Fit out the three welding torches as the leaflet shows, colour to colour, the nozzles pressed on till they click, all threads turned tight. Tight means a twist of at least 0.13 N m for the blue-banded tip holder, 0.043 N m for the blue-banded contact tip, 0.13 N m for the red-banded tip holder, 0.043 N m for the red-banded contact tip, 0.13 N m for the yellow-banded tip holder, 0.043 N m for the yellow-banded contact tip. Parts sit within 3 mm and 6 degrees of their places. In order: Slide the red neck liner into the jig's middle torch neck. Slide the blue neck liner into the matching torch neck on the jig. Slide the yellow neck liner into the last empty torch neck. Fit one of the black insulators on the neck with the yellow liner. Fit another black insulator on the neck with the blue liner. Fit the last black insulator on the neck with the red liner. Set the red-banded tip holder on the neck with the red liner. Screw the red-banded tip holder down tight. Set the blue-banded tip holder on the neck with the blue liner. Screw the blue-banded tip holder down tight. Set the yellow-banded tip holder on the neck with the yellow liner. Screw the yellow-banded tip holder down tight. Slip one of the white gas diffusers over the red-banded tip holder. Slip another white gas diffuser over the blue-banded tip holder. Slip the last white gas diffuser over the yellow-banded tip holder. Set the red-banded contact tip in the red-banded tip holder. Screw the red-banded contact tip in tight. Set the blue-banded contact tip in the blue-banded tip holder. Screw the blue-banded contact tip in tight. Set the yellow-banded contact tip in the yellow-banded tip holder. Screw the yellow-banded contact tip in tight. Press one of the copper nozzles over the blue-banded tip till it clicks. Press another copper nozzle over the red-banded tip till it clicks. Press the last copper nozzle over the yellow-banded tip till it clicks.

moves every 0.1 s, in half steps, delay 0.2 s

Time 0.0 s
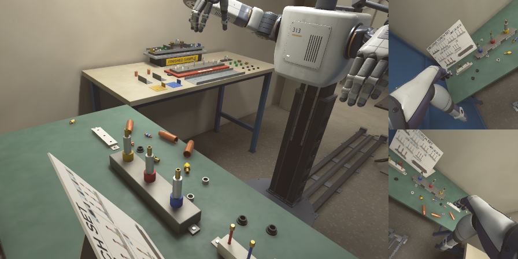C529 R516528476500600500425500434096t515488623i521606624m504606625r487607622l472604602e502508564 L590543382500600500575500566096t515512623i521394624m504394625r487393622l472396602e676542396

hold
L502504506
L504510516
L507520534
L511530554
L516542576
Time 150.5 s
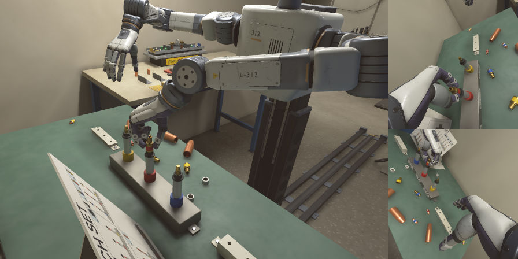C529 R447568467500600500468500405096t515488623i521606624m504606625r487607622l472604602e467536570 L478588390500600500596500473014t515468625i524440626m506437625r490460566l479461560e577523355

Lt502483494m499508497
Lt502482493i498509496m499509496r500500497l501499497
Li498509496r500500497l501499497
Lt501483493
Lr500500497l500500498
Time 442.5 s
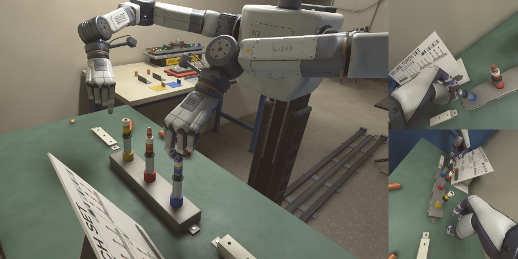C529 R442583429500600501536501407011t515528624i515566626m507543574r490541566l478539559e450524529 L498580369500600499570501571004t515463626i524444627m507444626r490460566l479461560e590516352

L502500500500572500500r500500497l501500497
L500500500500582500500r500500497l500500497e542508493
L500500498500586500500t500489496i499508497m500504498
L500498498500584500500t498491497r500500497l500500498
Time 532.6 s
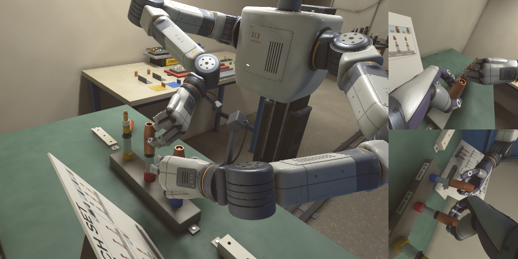C529 R480584390419558490521513403020t514528624i523563624m506562625r490543556l478542551e463519475 L498586367497553585600501502038t515480624i524427625m506427625r490459566l479461560e600561353

R500528502e500514496
R498532502
R498534502
R498534502t508540482m499481490
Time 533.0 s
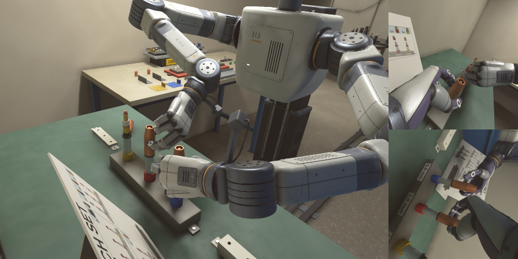C529 R480586390419557489521512403019t512527624i523562624m506562625r490543556l478542551e463520474 L498586367497553585600501502038t515480624i524427625m506427625r490459566l479461560e600561353

hold
hold
hold
hold
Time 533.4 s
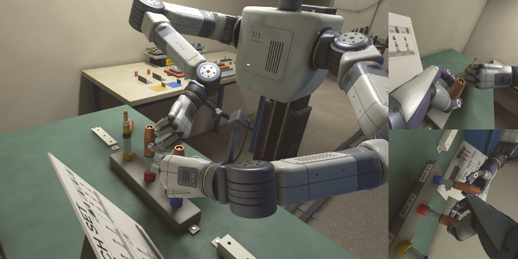C529 R481588390419557489521512403019t511527624i522560623m502561625r490543556l478542551e463522474 L498586367497553585600501502038t515480624i524427625m506427625r490459566l479461560e600561353

hold
R494514500
R494510500
R496504500
R498496500
R500494500
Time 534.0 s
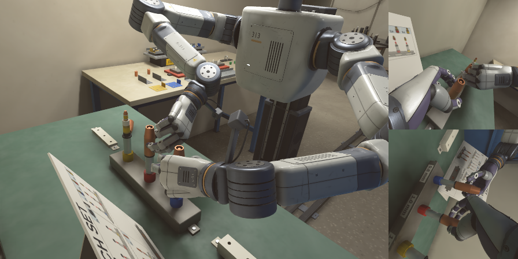C529 R481588390419557489522512403018t511527624i522560623m500561624r490543556l478542551e463522474 L498586367497553585600501502038t515480624i524427625m506427625r490459566l479461560e600561353

R500492500
R500492500
hold
Rt504539482
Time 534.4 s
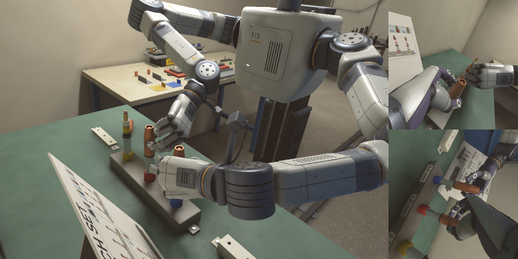C529 R480588390419558490522513403018t513527624i523560623m501561625r490543556l478542551e463521474 L498586367497553585600501502038t515480624i524427625m506427625r490459566l479461560e600561353

hold
hold
R502498500500500500500
hold
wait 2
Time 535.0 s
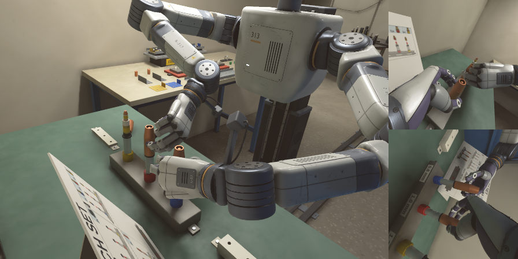C529 R480587390420559490522514403018t514528624i523561623m501561625r490543556l478542551e463521474 L498586367497553585600501502038t515480624i524427625m506427625r490459566l479461560e600561353

R500498500t501525491i499492497m504487494
Rt500504499i500499499m501498499
Rt500498500i500502500m499502500
Rt500497500i500503500m498503500
Rt500492500i500508501m498508500r500499501l500499501
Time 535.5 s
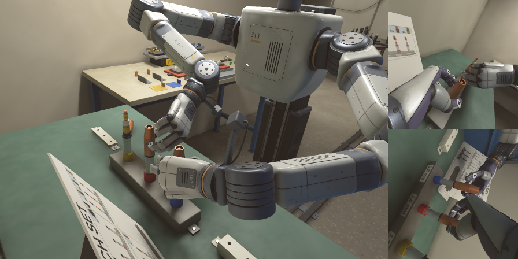C529 R480587390420559490522514403020t514527624i523561624m503562625r490543556l478542551e462521475 L498586367497553585600501502038t515480624i524427625m506427625r490459566l479461560e600561353

R502502502i500512501m502510500r500499502
Rt501495500i500508501m504508500r500498506l501498505
Rt501500500r500499504l501499504
Ri501500501m503501500r500499507l501499506
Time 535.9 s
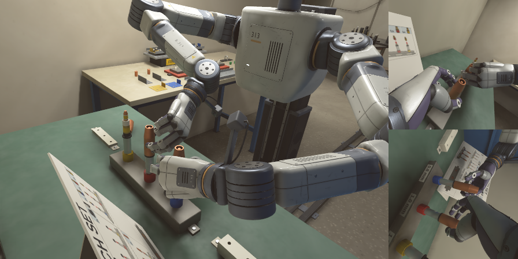C529 R480587390420558490522513403034t514520624i523569624m501569625r490542557l478541551e463521474 L498586367497553585600501502038t515480624i524427625m506427625r490459566l479461560e600561353

Rm502500500r500499505
Rl500499504
Rl500500502
R500498500r500500501
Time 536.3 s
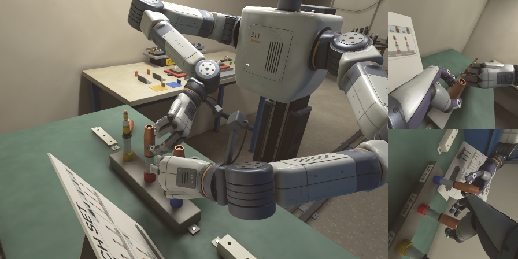C529 R481587390420559490522514403038t515520624i524573625m505573625r490541564l479539558e463521474 L498586367497553585600501502038t515480624i524427625m506427625r490459566l479461560e600561353

R500490498
R500478498500502500500
R500466500
R500456500
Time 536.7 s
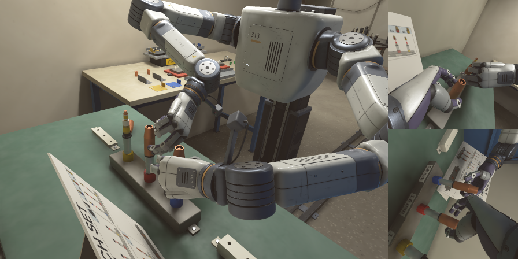C529 R481586390420559490522514403038t515520624i524573625m506573625r490540566l478539560e463520474 L498586367497553585600501502038t515480624i524427625m506427625r490459566l479461560e600561353

R500446500500498500500
R498438502500494496500e497460526
R494434510500488492500e487458546
R488442524502478484500e474466577
